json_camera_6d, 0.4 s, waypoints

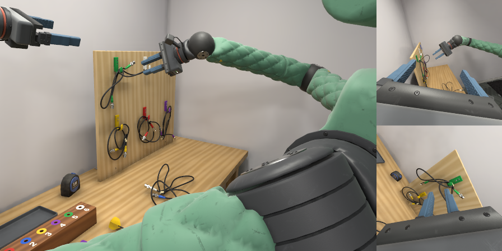R -147 -203 986, -91 28 31, -23 -95 20, 26. L -307 -224 680, 58 -12 81, 74 50 -46, 110. Base. Camera 522, 5 -96 -27
{"right": {"position": [-0.147, -0.203, 0.986], "rotation": [-0.346, -0.111, -0.932, -0.226, -0.954, 0.197], "gripper": 0.026}, "left": {"position": [-0.307, -0.224, 0.680], "rotation": [0.344, -0.860, -0.377, 0.738, 0.496, -0.458], "gripper": 0.110}, "base": [0.000, 0.000, 0.000]}

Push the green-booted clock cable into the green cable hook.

{"right": {"position": [-0.155, -0.221, 0.987], "rotation": [-0.507, -0.335, -0.794, -0.134, -0.880, 0.456], "gripper": 0.019}, "left": {"position": [-0.306, -0.225, 0.679], "rotation": [0.345, -0.859, -0.377, 0.737, 0.497, -0.458], "gripper": 0.110}, "base": [0.000, 0.000, 0.000]}
